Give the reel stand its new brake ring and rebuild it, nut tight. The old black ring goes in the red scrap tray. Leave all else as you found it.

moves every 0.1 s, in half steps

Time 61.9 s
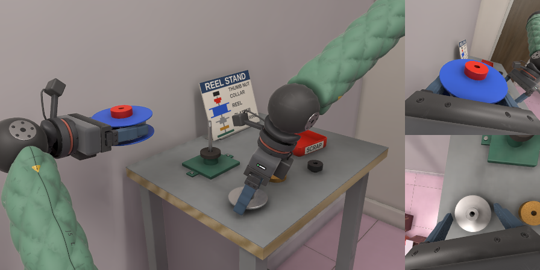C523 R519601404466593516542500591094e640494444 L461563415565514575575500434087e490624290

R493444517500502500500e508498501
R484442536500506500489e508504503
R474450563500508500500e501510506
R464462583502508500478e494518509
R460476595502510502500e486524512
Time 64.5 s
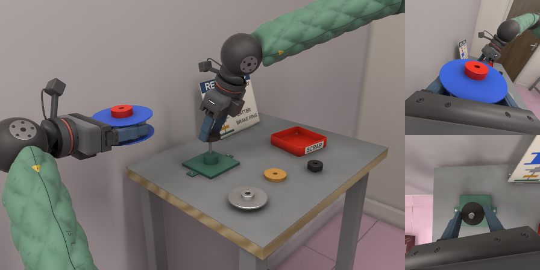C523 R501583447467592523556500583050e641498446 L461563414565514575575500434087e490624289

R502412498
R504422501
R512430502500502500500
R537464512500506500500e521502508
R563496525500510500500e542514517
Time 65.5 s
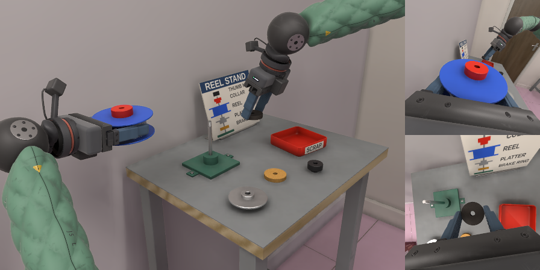C523 R530577459470592527568500574050e669497450 L461563414564514575576500435087e490624289

R595540538500514498500e566536519
R595540538500516500500e566540517
R595542538500514500500e566542515
R591552535500514498500e561546514
R580556529500512498500
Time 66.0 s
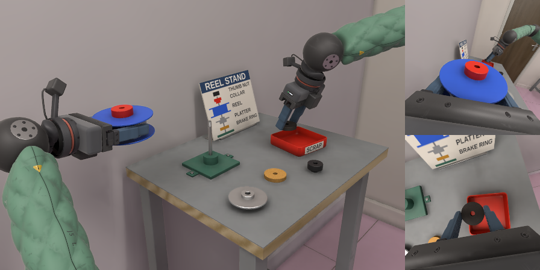C523 R555590470474592531577500564050e691507453 L461563414564514575576500435087e490624289

R561562522500510500500
R538554512500506500500
R519542505
R506528499500500498509
R500512498502500500500
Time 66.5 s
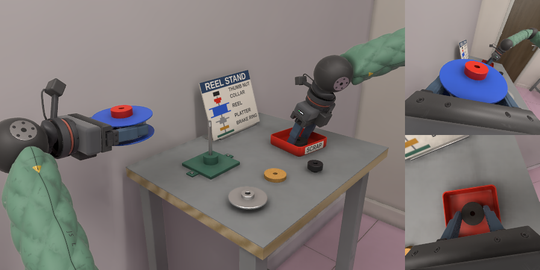C523 R562603473476592531579500561059e697514455 L461563415564514575576500435087e490624289

hold
R502496498500500500500
hold
hold
hold
R499478496
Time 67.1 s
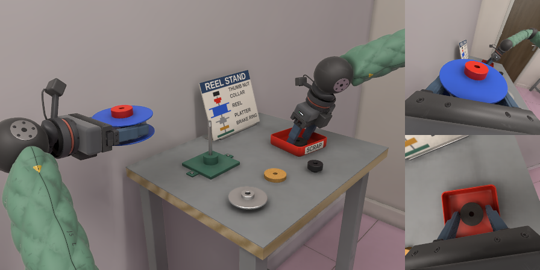C523 R562603473476592531579500561059e697514455 L461563415565514575576500435087e490624289

R497460491
R488440474500496500500e484484497
R479438454500492500500
R463448431500488500500
R451466413500484500508
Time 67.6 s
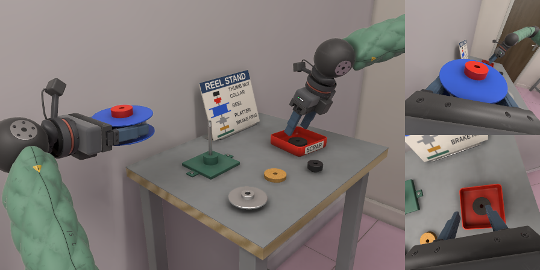C523 R558591464474592530576500565059e695508453 L461563414564514575576500435087e490624289

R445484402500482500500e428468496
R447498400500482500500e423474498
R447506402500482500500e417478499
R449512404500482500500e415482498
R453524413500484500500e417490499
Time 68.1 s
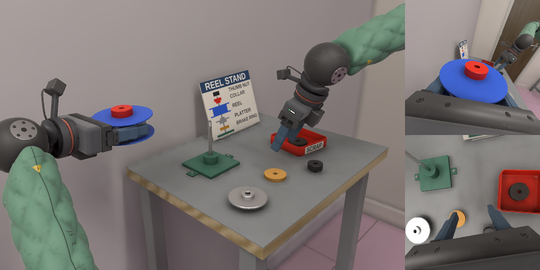C523 R543591440470592526564500577067e678500451 L461563415565514575576500435087e490624289

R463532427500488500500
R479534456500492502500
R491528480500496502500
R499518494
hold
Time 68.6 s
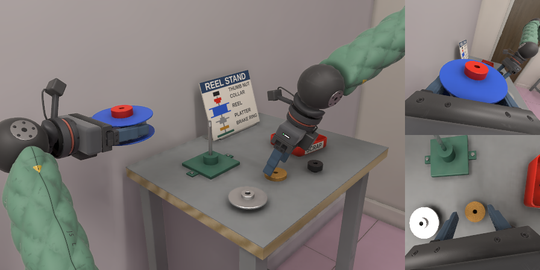C523 R538599430468592524559500581067e668499451 L461563415565514575576500435087e490624289

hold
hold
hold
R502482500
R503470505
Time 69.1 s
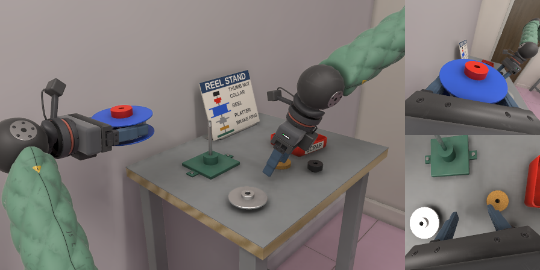C523 R538598430468592524559500581067e668499451 L461563414564514575576500435087e490624289

R512466524500504500500
R521476546500508500500e521516508
R525496557500512500500e522526514
R522514552500510500500
R515524533500506498500
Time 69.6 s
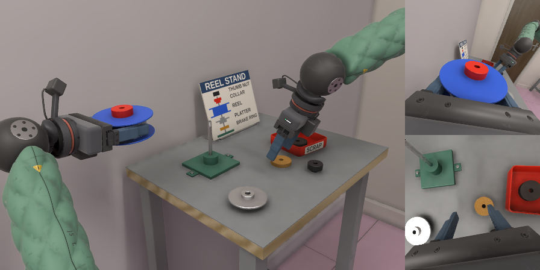C523 R542595441469592525564500576067e676502452 L461563415564514575576500435087e490624289

R506524513
R502512500
hold
hold
hold
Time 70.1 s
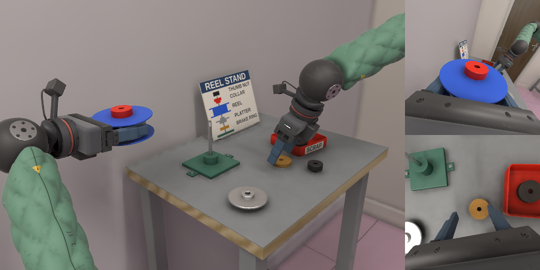C523 R543599443470592526565500576067e676503453 L461563414564514575576500435087e490624289

R500484498500502500500
R500472498500504500500
R502468502500510500500
R505474505500518500500
R507484509500524500500
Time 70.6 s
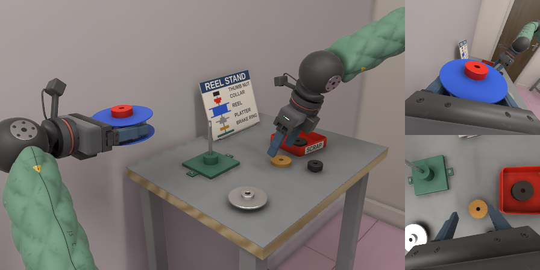C523 R544594444472592528571500571067e676500452 L461563414565514575576500435087e490624289

R506496511502528500500e474498500
R506510511502526500500
R507518509500524500500
R503520505500514500500
R502520500500506500500
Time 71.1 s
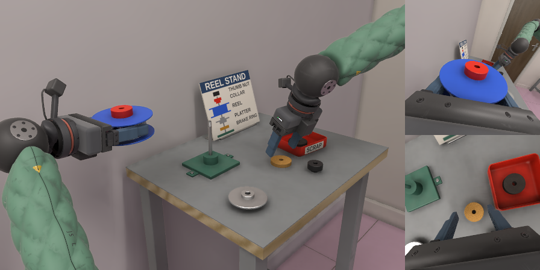C523 R545597447478592533584500555067e673499451 L461563415565514575576500435087e490624289

R502512498500502500500
hold
hold
hold
R501506496
R501516496
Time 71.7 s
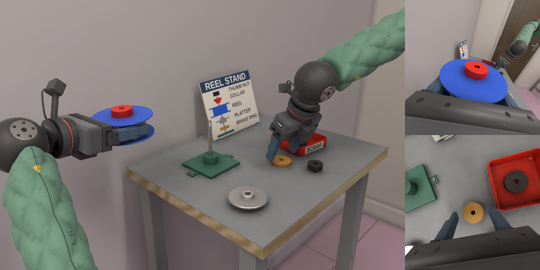C523 R545600447479592533584500554067e672500452 L461563414564514575576500435087e490624289

R500522498
R498516498
R500508498
hold
hold
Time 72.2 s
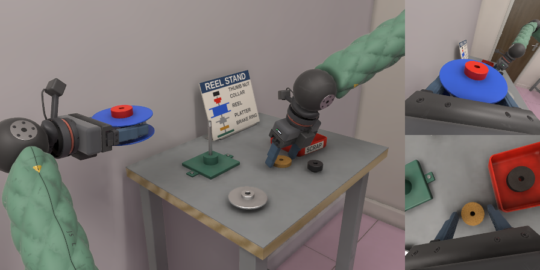C523 R545604447479592533584500554067e671501452 L461563415565514575576500435087e490624289

R501496496500500500481
hold
hold
R500496498502500500496
hold
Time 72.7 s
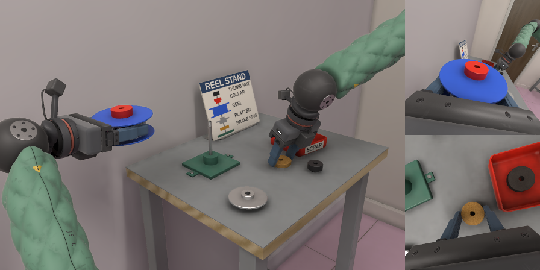C523 R545604447479592534584500554051e670501452 L461563415564514575576500435087e490624289

hold
R500478498
R498456498
R492430497500498500500e499488494
R480414497500494500500e493484491
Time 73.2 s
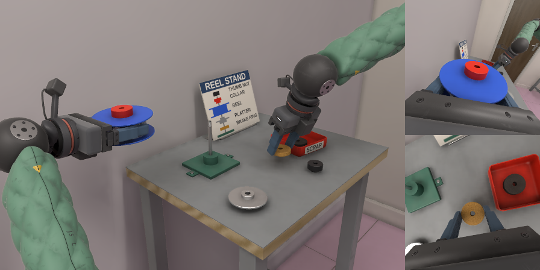C523 R544594447478592533583500555051e672499451 L461563414565514575576500435087e490624289

R460406497500490500500e476478488
R438408498500484500500e456476487
R417422497500478500500e435484489
R401438496500474500500e418492491
R395456497500472500500e410504493
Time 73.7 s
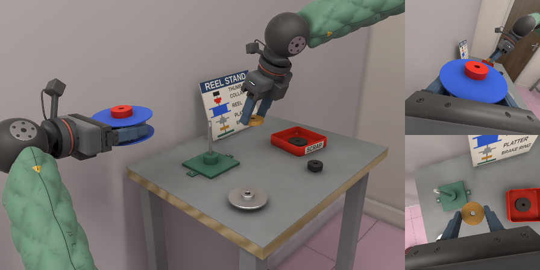C523 R524575447473592528572500569051e663492447 L461563414564514575576500435087e490624289

R393464497500472502500e406510495
R399476498502474502500e407518497
R412484496502476502500
R436500496502482502500
R464510498500490502500
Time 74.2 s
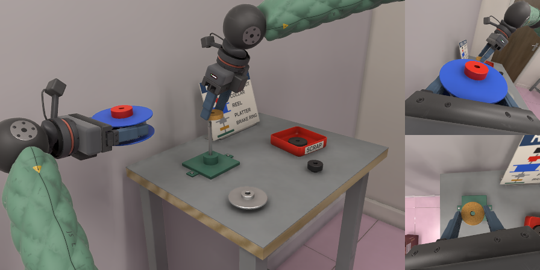C523 R502572447468592523557500582051e645494445 L461563415565514575576500435087e490624289

R488508498
R498502498500498500500
hold
R501496496
hold
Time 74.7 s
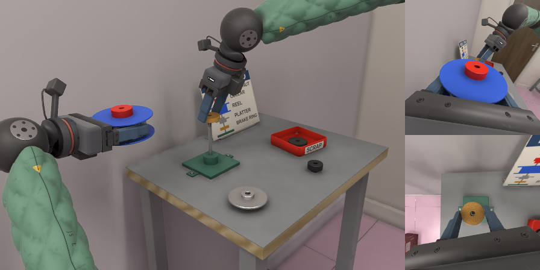C523 R501573446467592522556500583051e643495445 L461563414564514575576500435087e490624289

R501498496
R503502496
R503506496
R502508498
R500508498
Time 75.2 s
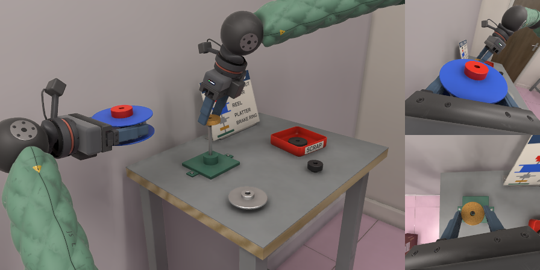C523 R501575447467592522556500583051e643495446 L461563415564514575576500435087e490624289

R501508496
R501508496
R501508496
R503508496
R503506496
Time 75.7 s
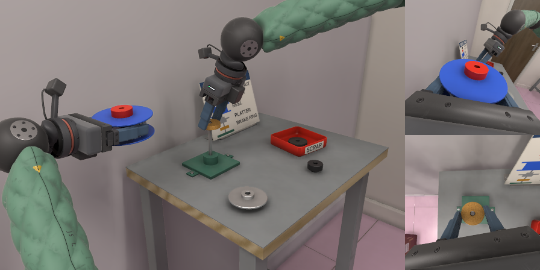C523 R501577446467592522556500583051e642496446 L461563415565514575576500435087e490624289

R501494496
hold
hold
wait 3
R502496498
hold
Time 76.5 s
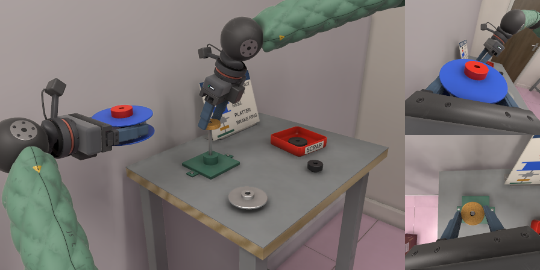C523 R501577446467592522556500583051e642496446 L461563414564514575576500435087e490624289

R502498500
R500498498
R501498496
R503498494
R503500496
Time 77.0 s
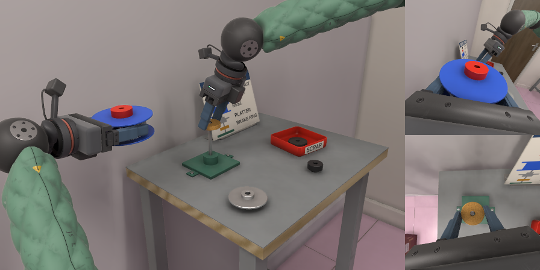C523 R501578447467592522556500583051e643496446 L461563415564514575576500435087e490624289

hold
hold
R501498496
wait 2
R500512498
R500528498
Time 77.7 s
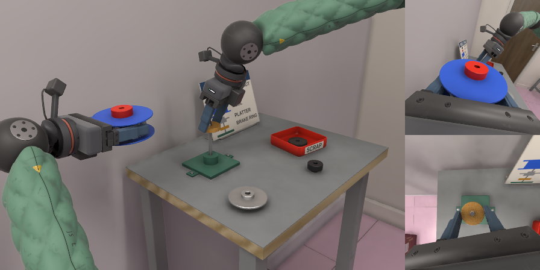C523 R501580447467592522556500583051e642496446 L461563414564514575576500435087e490624289

R500546498
R501554496e472534512
R501556496e472536512
R502552498e472532510
R503538496e475526506
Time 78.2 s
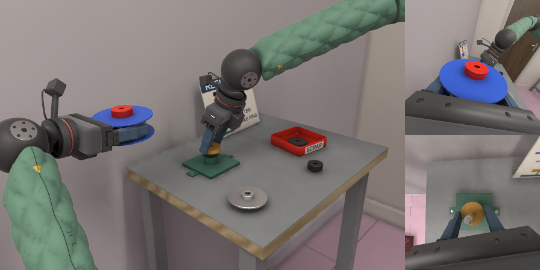C523 R501594447467592522556500583051e639501448 L461563415565514575576500435087e490624289

R501522496500500500516e477522504
R501508496e479518503
hold
hold
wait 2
R503480492
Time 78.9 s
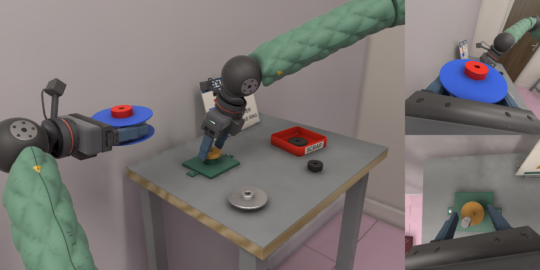C523 R501597446467592522556500583067e638502448 L461563415564514575576500435087e490624289

R507464483500498500506
R518458454500496500500
R530468426500494498516e503488494
R538482403500490498500e503488494
R543492396498490498512e499488494
